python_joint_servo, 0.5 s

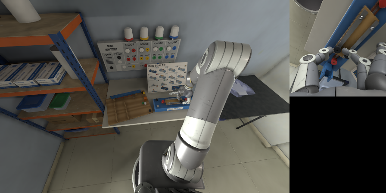R joints 17 33 -3 109 -9 44 -71, 548 -169 950, 1 0 -100, 78 62 1, 26, tips 0 -27 175, 30 118 163, 0 23 177, -30 116 165. Torso joints 822. Base. Camera 15 158 1684, 61 1 -79, 2 -100 0
arm.servo_j([0.300, 0.569, -0.044, 1.910, -0.152, 0.766, -1.244])
arm.gripper.move(0.026)
arm.move_thumb(0.000, -0.027, 0.175)
arm.move_index(0.030, 0.118, 0.163)
arm.move_middle(0.000, 0.023, 0.177)
arm.move_ring(-0.030, 0.116, 0.165)
torso.move(0.822)
base.move(0.000, 0.000, 0.000)

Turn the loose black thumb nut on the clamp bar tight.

arm.servo_j([0.502, 0.572, 0.202, 1.908, -0.369, 0.788, -2.053])
arm.gripper.move(0.030)
arm.move_thumb(0.000, -0.028, 0.176)
arm.move_index(0.030, 0.124, 0.157)
arm.move_middle(0.000, 0.026, 0.178)
arm.move_ring(-0.030, 0.124, 0.157)
